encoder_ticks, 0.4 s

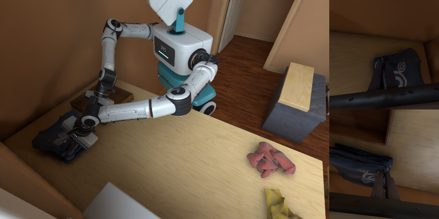R joints 109 -7 -120 69 -100 43 60, 635 134 72, 62 27 -74, -47 88 -7, 7. L joints 96 32 -101 59 -81 46 -119, 743 199 68, 56 -28 -78, 40 -74 55, 8. Torso joints 204. Base. Camera 593 734 690, -37 -60 -71, -85 53 0
3291,1968,687,2834,915,2539,2725,7,3136,2411,894,2724,1122,2577,696,8,204,0,0,2048

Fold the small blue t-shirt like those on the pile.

3304,1977,699,2840,929,2548,2711,8,3149,2405,900,2716,1129,2599,695,8,204,0,0,2048
